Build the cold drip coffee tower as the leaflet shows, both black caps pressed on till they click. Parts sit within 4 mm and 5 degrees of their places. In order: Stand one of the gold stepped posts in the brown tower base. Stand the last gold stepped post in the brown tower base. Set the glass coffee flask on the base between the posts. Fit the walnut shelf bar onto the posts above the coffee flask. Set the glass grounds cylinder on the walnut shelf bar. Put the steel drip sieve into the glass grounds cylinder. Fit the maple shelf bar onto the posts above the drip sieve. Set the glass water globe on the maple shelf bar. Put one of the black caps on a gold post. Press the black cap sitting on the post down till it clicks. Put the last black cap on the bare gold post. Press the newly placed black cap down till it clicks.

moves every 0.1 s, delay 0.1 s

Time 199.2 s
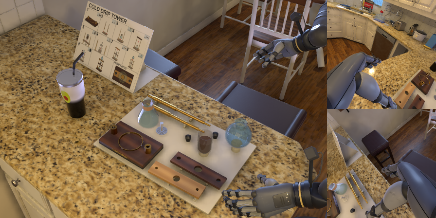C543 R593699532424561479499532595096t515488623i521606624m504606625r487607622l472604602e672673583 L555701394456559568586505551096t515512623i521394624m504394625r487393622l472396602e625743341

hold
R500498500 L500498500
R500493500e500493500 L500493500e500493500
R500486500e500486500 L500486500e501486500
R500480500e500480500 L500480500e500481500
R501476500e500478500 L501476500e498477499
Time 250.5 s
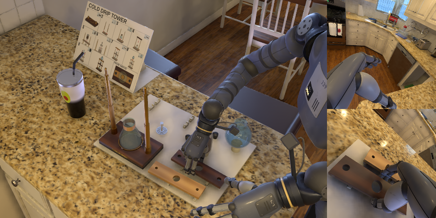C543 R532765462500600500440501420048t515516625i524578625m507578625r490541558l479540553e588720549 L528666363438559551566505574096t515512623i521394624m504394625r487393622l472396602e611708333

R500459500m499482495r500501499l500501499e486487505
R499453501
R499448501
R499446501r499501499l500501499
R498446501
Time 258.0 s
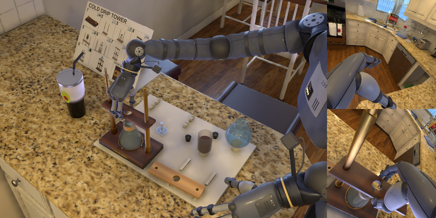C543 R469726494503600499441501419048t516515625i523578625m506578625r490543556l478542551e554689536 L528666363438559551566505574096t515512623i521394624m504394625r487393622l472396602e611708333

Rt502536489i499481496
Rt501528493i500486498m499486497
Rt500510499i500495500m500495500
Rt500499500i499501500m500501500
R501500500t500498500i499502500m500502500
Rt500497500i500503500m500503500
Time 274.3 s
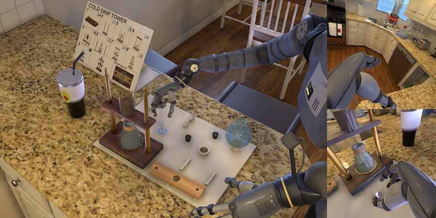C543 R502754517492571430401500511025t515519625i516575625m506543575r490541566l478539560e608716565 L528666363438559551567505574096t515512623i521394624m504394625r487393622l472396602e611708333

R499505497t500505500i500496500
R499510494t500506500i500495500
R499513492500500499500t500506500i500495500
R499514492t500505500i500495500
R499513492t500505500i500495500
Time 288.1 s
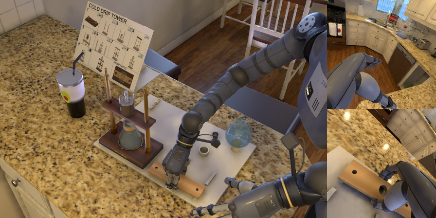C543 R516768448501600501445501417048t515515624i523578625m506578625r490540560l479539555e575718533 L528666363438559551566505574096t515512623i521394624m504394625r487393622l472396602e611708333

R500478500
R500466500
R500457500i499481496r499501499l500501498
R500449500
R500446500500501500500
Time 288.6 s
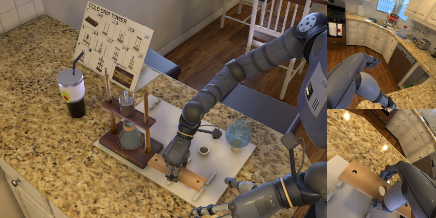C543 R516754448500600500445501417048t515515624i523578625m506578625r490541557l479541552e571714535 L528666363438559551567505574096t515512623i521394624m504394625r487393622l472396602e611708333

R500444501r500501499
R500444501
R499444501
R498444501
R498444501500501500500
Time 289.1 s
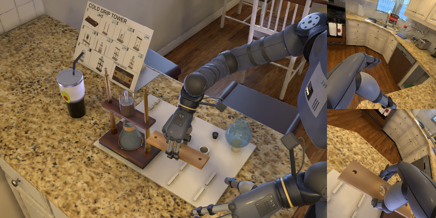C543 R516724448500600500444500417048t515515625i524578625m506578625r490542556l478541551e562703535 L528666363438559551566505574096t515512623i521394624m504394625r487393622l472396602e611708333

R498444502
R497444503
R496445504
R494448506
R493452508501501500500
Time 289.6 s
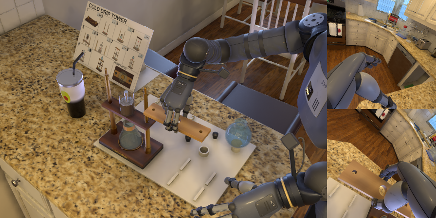C543 R514693450500600500443500418048t515515625i524578625m506578625r490542556l478541551e553688532 L528666363438559551566505575096t515512623i521394624m504394625r487393622l472396602e611708333

R490461510
R487471512
R482483518
R476493525500501500500
R468499532
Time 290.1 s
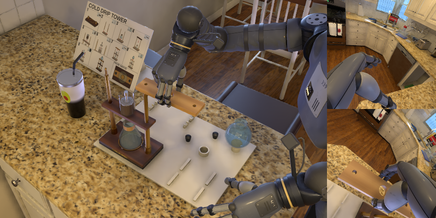C543 R508675456500600501443501418048t515515625i524578625m506578625r490542556l478541551e548676531 L528666363438559551566505575096t515512623i521394624m504394625r487393622l472396602e611708333

R463501536
R461502538
R460502538500501500500
R462503537
R465504534500501501500
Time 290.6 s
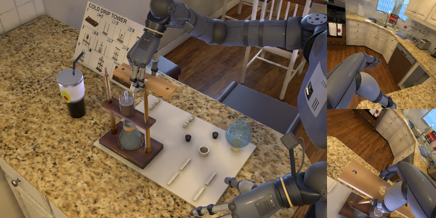C543 R488675476501600501442501419048t515515625i524578625m506578625r490542556l478541551e549672537 L528666363438559551566505575096t515512623i521394624m504394625r487393622l472396602e611708333

R470505529
R477508524
R485513515
R492515507
R497511502
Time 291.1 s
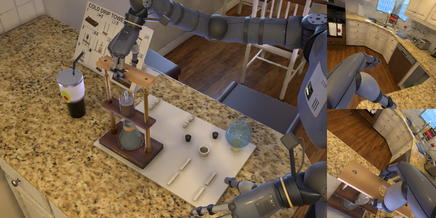C543 R473679490501600500441501419048t515515625i524578625m506578625r490542556l478541551e549669537 L528666363438559551566505575096t515512623i521394624m504394625r487393622l472396602e611708333

hold
R501500500
hold
hold
hold
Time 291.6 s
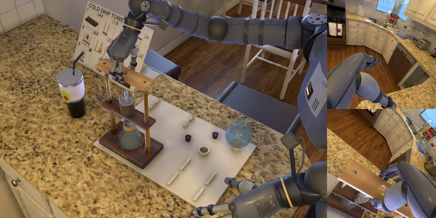C543 R473682491500600501441501419048t515515625i524578625m506578625r490542556l478541551e549670537 L528666363438559551566505574096t515512623i521394624m504394625r487393622l472396602e611708333

R501502500501501500500
R501503499500501501500
R502503501494501505500
R503503503488500508500
R503504504491500506500
R501503502e505506507
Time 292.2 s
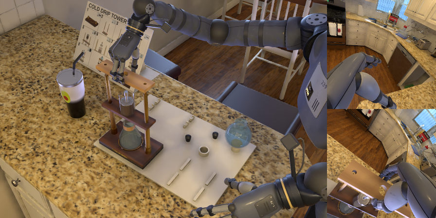C543 R473684491494600493440490420048t515515625i524578625m506578625r490542556l478541551e552676541 L528666363438559552567505574096t515512623i521394624m504394625r487393622l472396602e611708333

R499502498e500498502
R497501495
R497500494
R497500495
R497500497504500497500
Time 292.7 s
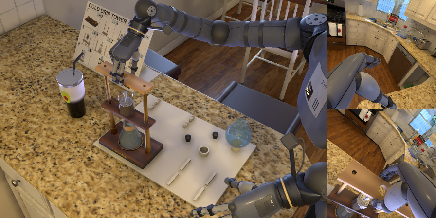C543 R472685490492599490440487421048t515515625i524578625m506578625r490542556l478541551e553677542 L528666363438559551566505575096t515512623i521394624m504394625r487393622l472396602e611708333

R498500498508500494500t504537489r500501500l500501500
R500500498508500494500
R501501500506500496500
R503501503503500498500
R504500505
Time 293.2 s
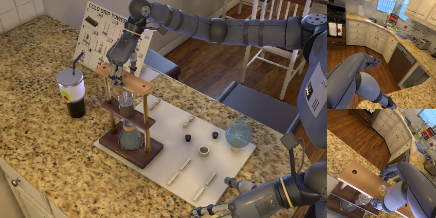C543 R472686489500600500440500420048t515515624i524577625m506578625r490543556l478542551e550672538 L528666363438559551566505575096t515512623i521394624m504394625r487393622l472396602e611708333

hold
hold
hold
hold
hold
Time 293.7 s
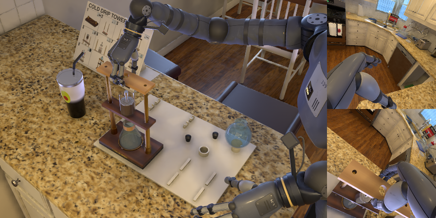C543 R473686491500600501440501420048t515515624i524578625m506578625r490543556l478542551e550672538 L528666363438559551566505574096t515512623i521394624m504394625r487393622l472396602e611708333

hold
R501507501
R500513501
R500514500
R500510500
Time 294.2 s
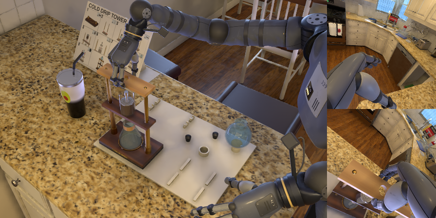C543 R473689491500600501440501420048t515515624i524578625m506578625r490543556l478542551e550674539 L528666363438559551567505574096t515512623i521394624m504394625r487393622l472396602e611708333

R500506500
hold
hold
hold
Rt502528494i499486498m500486496
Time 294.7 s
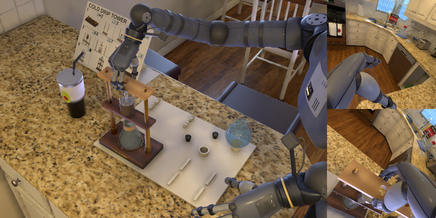C543 R473691490500600501440501420048t515515624i524578625m506578625r490543556l478542551e551676539 L528666363438559551566505574096t515512623i521394624m504394625r487393622l472396602e611708333

R500500500t501510499i500495500m500495499
Rt500499500i500501500m500501500
Rt500498500i500502500m500502500
Rt500498500i500503500m500503500
Rt500497500i500504500m500504500
Rt500493500i500508500m500507500r500499502l501498502
Rt500495500i500504500m500504500r500498506l500499503
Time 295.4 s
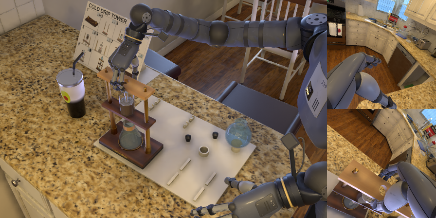C543 R473692490500600501440501420056t515511625i524582626m506582626r490543556l478542551e551676539 L528666363438559551567505574096t515512623i521394624m504394625r487393622l472396602e611708333

R500499500t500498500r500499504l501498505
R500492500t500496500i500504500m500505500l500499503
R501482500r500500502l501498503
R504476502l501499503
R508476504500500499500r500500502
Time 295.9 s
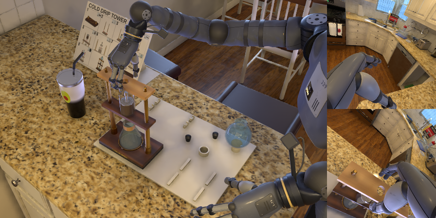C543 R473688491500600501440501420071t515504625i524589626m506590626r490541561l478539556e550674539 L528666363438559551566505574096t515512623i521394624m504394625r487393622l472396602e611708333

R516483508498500497500r500500502l500500502
R525492513497500495500r500500502
R533499517496500494500r500500502
R538502519495500493500r500499501
R544504519494500492500r500499501
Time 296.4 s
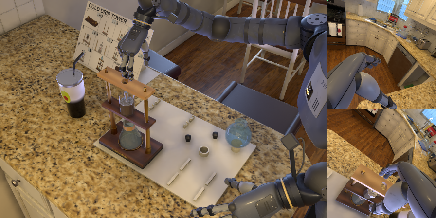C543 R484681495506600497440501420073t515503625i524590626m506591626r490541565l479539559e553674546 L528666363438559552567505574096t515512623i521394624m504394625r487393622l472396602e611708333

R548506518493500491500
R550509517493500490500e528518531
R551512515493499489500
R551515512493499489500
R550517509493500489500
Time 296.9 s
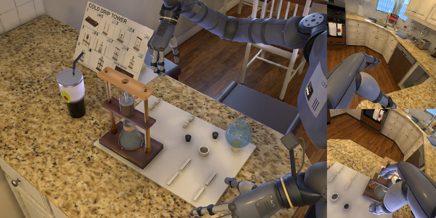C543 R510684504521597485440501420073t515503625i524590626m506591626r490540566l479539559e568685562 L528666363438559552567505574096t515512623i521394624m504394625r487393622l472396602e611708333

R549520505492500489500
R548523501492499489500
R547527497492499489500
R545530494493500490500
R543532491493500490500
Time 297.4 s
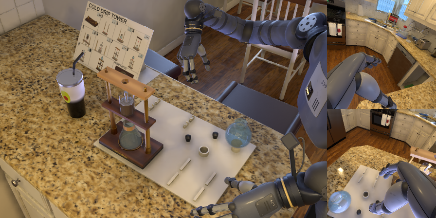C543 R537696505539588472441501419073t515503625i524590626m506591626r490540566l479539559e589695573 L528666363438559552567505574096t515512623i521394624m504394625r487393622l472396602e611708333

R540533487493500490500
R537535484493500490500
R535537481493500491500
R530537482495500493500
R524535484497499495500
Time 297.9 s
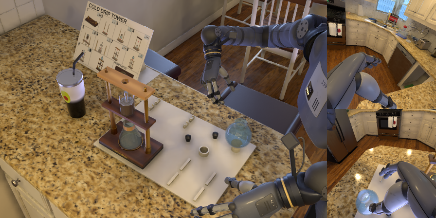C543 R560714497553575461441500420073t515503625i524590626m506591626r490540566l479539559e610703577 L528666363438559551567505574096t515512623i521394624m504394625r487393622l472396602e611708333

R518530487498499497500
R512524491
R506514495
hold
R501501500
